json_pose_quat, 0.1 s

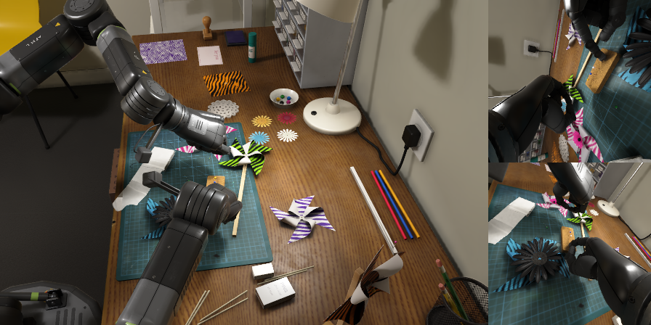R 563 -57 771, -20 17 -97, 62 79 2, 0, tips 33 78 94, 29 110 122, 5 40 64, -10 37 59, -22 38 55. L 611 116 806, 23 46 -86, -88 47 2, 0, tips 18 -39 106, 19 -53 107, 6 -44 65, -10 -42 58, -21 -41 53. Camera 519 -628 1454, 16 72 -68, 98 -22 0
{"right": {"position": [0.563, -0.057, 0.771], "rotation": [0.121, -0.323, -0.937, -0.050], "gripper": 0.000, "thumb": [0.033, 0.078, 0.094], "index": [0.029, 0.110, 0.122], "middle": [0.005, 0.040, 0.064], "ring": [-0.010, 0.037, 0.059], "little": [-0.022, 0.038, 0.055]}, "left": {"position": [0.611, 0.116, 0.806], "rotation": [0.223, -0.495, 0.828, 0.143], "gripper": 0.000, "thumb": [0.018, -0.039, 0.106], "index": [0.019, -0.053, 0.107], "middle": [0.006, -0.044, 0.065], "ring": [-0.010, -0.042, 0.058], "little": [-0.021, -0.041, 0.053]}}

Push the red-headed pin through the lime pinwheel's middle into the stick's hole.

{"right": {"position": [0.562, -0.057, 0.767], "rotation": [0.123, -0.323, -0.937, -0.042], "index": [0.028, 0.106, 0.123], "middle": [0.006, 0.041, 0.064], "ring": [-0.010, 0.038, 0.059], "little": [-0.022, 0.038, 0.054]}, "left": {"position": [0.610, 0.113, 0.800], "rotation": [0.249, -0.549, 0.777, 0.181], "thumb": [0.018, -0.042, 0.104], "index": [0.020, -0.049, 0.106], "middle": [0.006, -0.044, 0.064], "ring": [-0.010, -0.042, 0.057]}}
